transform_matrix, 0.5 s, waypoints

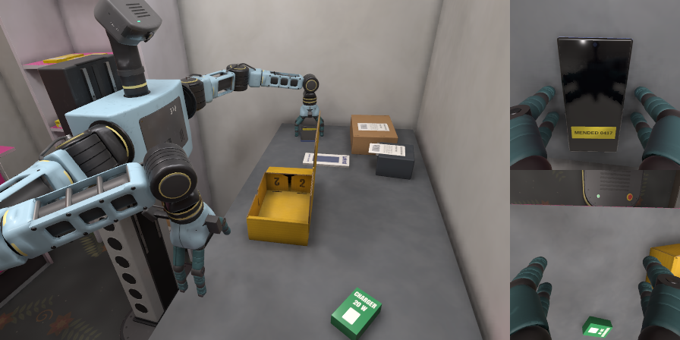R 350 -292 914, 0 21 -98, 0 98 21, 112, tips 19 -66 131, 19 66 131, -19 66 131, -19 -66 131. L 421 614 793, 0 0 -100, -99 -15 0, 96, tips 19 56 131, 19 -56 131, -19 -56 131, -19 56 131. Base. Camera 593 -657 1342, -29 82 -50, 95 29 -7
right matrix: -1.000 0.000 0.003 0.350 0.001 0.978 0.209 -0.292 -0.003 0.209 -0.978 0.914; gripper: 0.112; thumb: 0.019 -0.066 0.131; index: 0.019 0.066 0.131; middle: -0.019 0.066 0.131; ring: -0.019 -0.066 0.131
left matrix: 0.152 -0.988 0.000 0.421 -0.988 -0.152 0.004 0.614 -0.004 0.000 -1.000 0.793; gripper: 0.096; thumb: 0.019 0.056 0.131; index: 0.019 -0.056 0.131; middle: -0.019 -0.056 0.131; ring: -0.019 0.056 0.131
base: 0.000 0.000 0.000

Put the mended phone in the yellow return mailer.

right matrix: -1.000 0.001 0.001 0.351 0.001 0.978 0.209 -0.291 -0.001 0.209 -0.978 0.914; index: 0.019 0.065 0.131; ring: -0.019 -0.067 0.130
left matrix: 0.150 -0.989 -0.001 0.421 -0.989 -0.150 0.003 0.614 -0.003 0.001 -1.000 0.788; gripper: 0.075; thumb: 0.019 0.045 0.131; index: 0.019 -0.046 0.131; middle: -0.019 -0.045 0.131; ring: -0.019 0.047 0.132
